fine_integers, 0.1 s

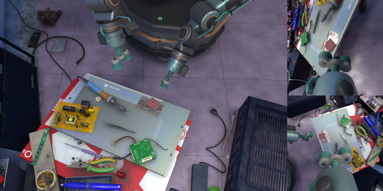R 513 -432 237, 38 6 -92, 60 -77 20, 40. L 520 -290 57, 32 -60 -74, -65 42 -63, 40. Camera 996 -554 825, -51 20 -84, 37 93 0
51326,-43244,23734,28262,10304,5984,4000,52045,-28972,5692,-12288,26142,-11265,4000

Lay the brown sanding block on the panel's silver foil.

51306,-43239,23765,28256,10298,5990,4000,50679,-25645,9771,-12273,26078,-9553,4000
